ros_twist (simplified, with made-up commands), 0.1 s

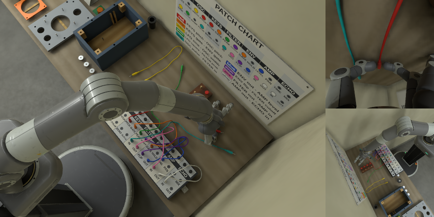R 674 -393 6, 20 -34 -92, 93 36 7, 16, tips 0 -21 157, 30 125 157, 0 19 160, -30 125 157. Base. Camera 311 -425 1184, 23 22 -95, 66 -75 -2

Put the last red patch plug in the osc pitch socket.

twist: {linear: {x: 0.000, y: 0.000, z: 0.000}, angular: {x: 0.00, y: 0.00, z: 0.00}}
gripper: {position: 0.016}
thumb: {thumb_x: 0.000, thumb_y: 0.000, thumb_z: 0.000}
index: {index_x: 0.000, index_y: 0.000, index_z: 0.000}
middle: {middle_x: 0.000, middle_y: 0.000, middle_z: 0.000}
ring: {ring_x: 0.000, ring_y: 0.000, ring_z: 0.000}
cmd_vel: {linear: {x: 0.000, y: 0.000}, angular: {z: 0.00}}
